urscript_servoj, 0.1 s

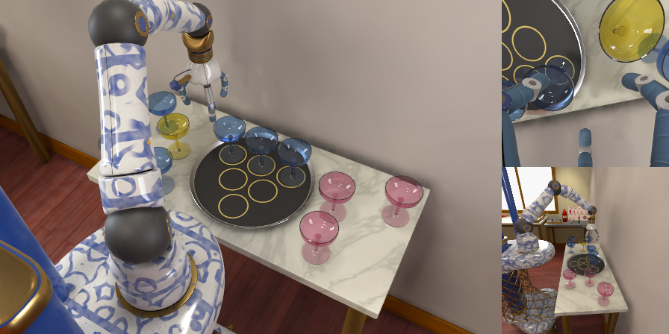R joints -38 41 -24 87 18 55 -36, 545 194 168, 1 -1 -100, 70 71 0, 97, tips 0 -57 147, 49 28 147, -49 28 147. Torso joints 520. Base. Camera -230 -405 1011, 56 34 -75, 49 -87 -3
servoj([-0.6649, 0.7127, -0.4153, 1.5248, 0.3163, 0.9686, -0.6341])
rq_move(80)
set_thumb([0.000, -0.057, 0.147])
set_index([0.049, 0.028, 0.147])
set_middle([-0.049, 0.028, 0.147])
set_torso([0.520])
set_base([0.000, 0.000, 0.0000])

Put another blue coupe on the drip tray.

servoj([-0.7387, 0.7779, -0.4208, 1.4073, 0.3321, 1.0259, -0.4449])
rq_move(79)
set_thumb([0.000, -0.058, 0.147])
set_index([0.050, 0.029, 0.147])
set_middle([-0.050, 0.028, 0.147])
set_base([0.000, 0.000, 0.0001])
